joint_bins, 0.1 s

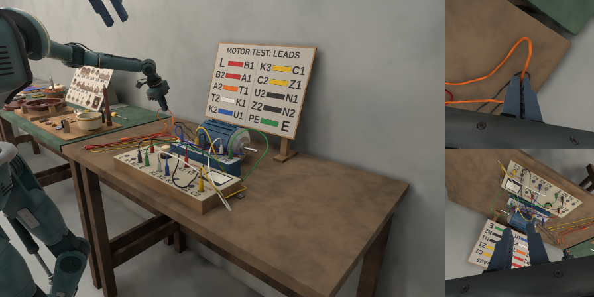R joints 124 58 -84 109 113 -87 -25, 426 -195 469, 35 34 -87, -93 19 -31, 20. L joints 25 75 -32 76 65 -65 -36, 448 622 82, 25 23 -94, 52 79 33, 3. Torso joints 453. Base. Camera 556 -858 456, 11 92 -37, 99 -11 0

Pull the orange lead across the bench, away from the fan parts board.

128 128 128 128 128 128 128 47 141 113 126 97 123 133 108 0 128 128 128 128
